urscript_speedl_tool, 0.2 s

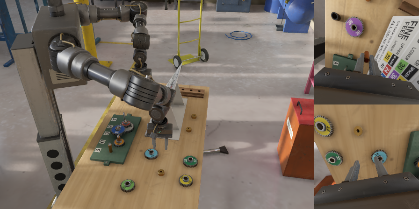R -8 900 975, 0 100 0, -100 0 8, 43. L -106 847 1401, 0 100 0, 99 0 -11, 15. Base. Camera 988, -1 56 83, 100 2 0

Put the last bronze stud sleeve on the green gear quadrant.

speedl(in_tool([0.173, -0.170, 0.038, -0.04, -0.01, -0.03]), a=5) # right
rq_move(156) # right
speedl(in_tool([-0.215, -0.124, -0.023, 0.00, 0.00, 0.00]), a=5) # left
rq_move(255) # left
set_base([0.000, 0.000, 0.00])
